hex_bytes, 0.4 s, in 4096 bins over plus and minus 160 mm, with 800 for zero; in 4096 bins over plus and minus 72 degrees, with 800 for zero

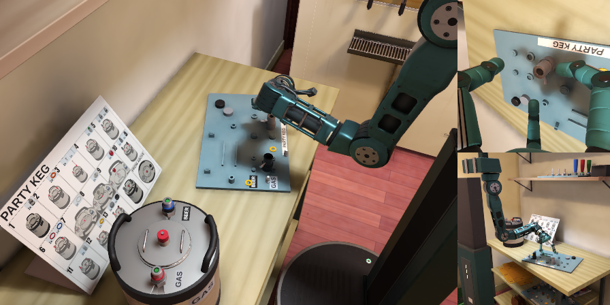R 146 798 929, 2 88 48, -50 42 -76, 77, tips 0 -54 153, 37 22 150, -37 22 150. Base. Camera 1705, 0 73 68, 100 0 0

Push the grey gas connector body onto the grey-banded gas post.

7B87D68286F4922A00AC78008B87747A57CB78C85B7CB78C800800800
